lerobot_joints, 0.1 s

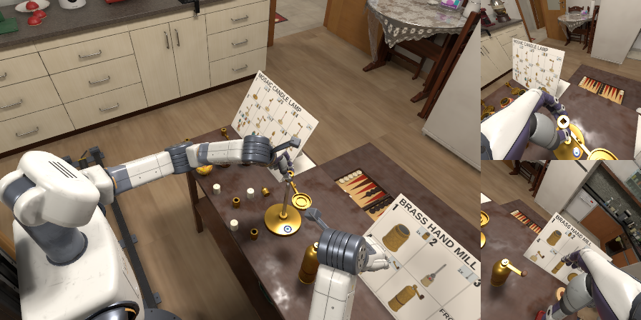R joints 78 48 -43 98 61 -99 34, 600 -291 311, 0 0 -100, 100 0 0, 96, tips 15 -12 123, 21 106 124, 4 106 125, -13 107 122, -28 104 102. L joints 75 12 -52 88 29 -110 109, 666 51 264, 31 -36 -88, -59 -80 12, 19, tips 15 -29 124, 23 -62 125, 6 -64 125, -10 -43 56, -22 -41 51. Torso joints 585. Base. Camera 194 -468 1044, 34 60 -72, 87 -49 0
{"right_j1.pos": 77.7, "right_j2.pos": 48.5, "right_j3.pos": -43.0, "right_j4.pos": 98.3, "right_j5.pos": 60.6, "right_j6.pos": -99.3, "right_j7.pos": 34.3, "right_grip.pos": 100, "right_thumb_x.pos": 15.0, "right_thumb_y.pos": -12.0, "right_thumb_z.pos": 123.1, "right_index_x.pos": 21.1, "right_index_y.pos": 105.7, "right_index_z.pos": 124.2, "right_middle_x.pos": 4.0, "right_middle_y.pos": 106.3, "right_middle_z.pos": 125.3, "right_ring_x.pos": -12.5, "right_ring_y.pos": 106.7, "right_ring_z.pos": 121.6, "right_little_x.pos": -28.1, "right_little_y.pos": 104.4, "right_little_z.pos": 102.2, "left_j1.pos": 75.2, "left_j2.pos": 12.4, "left_j3.pos": -51.5, "left_j4.pos": 87.5, "left_j5.pos": 28.7, "left_j6.pos": -110.2, "left_j7.pos": 109.0, "left_grip.pos": 19, "left_thumb_x.pos": 15.5, "left_thumb_y.pos": -29.1, "left_thumb_z.pos": 124.1, "left_index_x.pos": 23.5, "left_index_y.pos": -61.9, "left_index_z.pos": 125.3, "left_middle_x.pos": 6.1, "left_middle_y.pos": -63.5, "left_middle_z.pos": 124.8, "left_ring_x.pos": -9.8, "left_ring_y.pos": -42.7, "left_ring_z.pos": 55.8, "left_little_x.pos": -21.8, "left_little_y.pos": -41.4, "left_little_z.pos": 51.1, "t1.pos": 584.5, "forward.pos": 0.0, "left.pos": 0.0, "turn_left.pos": 0.0}

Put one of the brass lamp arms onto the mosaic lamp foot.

{"right_j1.pos": 77.6, "right_j2.pos": 48.5, "right_j3.pos": -43.0, "right_j4.pos": 98.4, "right_j5.pos": 60.6, "right_j6.pos": -99.3, "right_j7.pos": 34.3, "right_grip.pos": 100, "right_thumb_x.pos": 14.9, "right_thumb_y.pos": -12.0, "right_thumb_z.pos": 123.1, "right_index_x.pos": 21.1, "right_index_y.pos": 105.6, "right_index_z.pos": 124.3, "right_middle_x.pos": 3.9, "right_middle_y.pos": 106.3, "right_middle_z.pos": 125.3, "right_ring_x.pos": -12.6, "right_ring_y.pos": 106.7, "right_ring_z.pos": 121.6, "right_little_x.pos": -28.1, "right_little_y.pos": 104.3, "right_little_z.pos": 102.2, "left_j1.pos": 72.7, "left_j2.pos": 13.2, "left_j3.pos": -51.5, "left_j4.pos": 89.2, "left_j5.pos": 27.7, "left_j6.pos": -108.4, "left_j7.pos": 110.2, "left_grip.pos": 4, "left_thumb_x.pos": 19.8, "left_thumb_y.pos": -52.2, "left_thumb_z.pos": 116.0, "left_index_x.pos": 21.8, "left_index_y.pos": -51.5, "left_index_z.pos": 122.0, "left_middle_x.pos": 5.7, "left_middle_y.pos": -51.9, "left_middle_z.pos": 119.9, "left_ring_x.pos": -9.9, "left_ring_y.pos": -42.8, "left_ring_z.pos": 55.7, "left_little_x.pos": -21.4, "left_little_y.pos": -41.3, "left_little_z.pos": 51.2, "t1.pos": 584.6, "forward.pos": 0.0, "left.pos": 0.0, "turn_left.pos": 0.0}
